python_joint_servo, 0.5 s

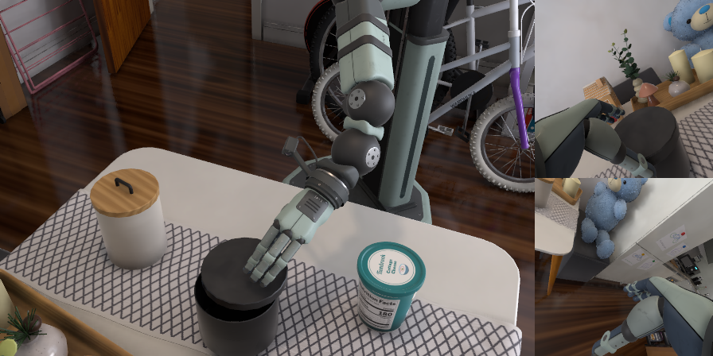R joints 136 20 68 110 69 -1 -1, 498 -69 267, 0 0 -100, 100 0 0, 81, tips 13 -10 103, 18 89 104, 3 90 105, -11 90 102. L joints 104 32 -51 59 -34 30 44, 579 661 125, 57 -2 -82, -60 -69 -40, 81, tips 13 11 103, 17 -86 105, 3 -90 105, -11 -90 102. Torso joints 662. Camera 755 1129 683, -28 -72 -64, -93 36 0
right.servo_j([2.373, 0.350, 1.182, 1.922, 1.207, -0.024, -0.023])
right.gripper.move(0.081)
right.move_thumb(0.013, -0.010, 0.103)
right.move_index(0.018, 0.089, 0.104)
right.move_middle(0.003, 0.090, 0.105)
right.move_ring(-0.011, 0.090, 0.102)
left.servo_j([1.809, 0.556, -0.884, 1.030, -0.586, 0.530, 0.776])
left.gripper.move(0.081)
left.move_thumb(0.013, 0.011, 0.103)
left.move_index(0.017, -0.086, 0.105)
left.move_middle(0.003, -0.090, 0.105)
left.move_ring(-0.011, -0.090, 0.102)
torso.move(0.662)

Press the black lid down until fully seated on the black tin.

left.servo_j([1.782, 0.580, -0.864, 0.953, -0.567, 0.493, 0.804])
left.move_thumb(0.013, 0.010, 0.103)
left.move_index(0.017, -0.088, 0.104)
left.move_middle(0.003, -0.089, 0.105)
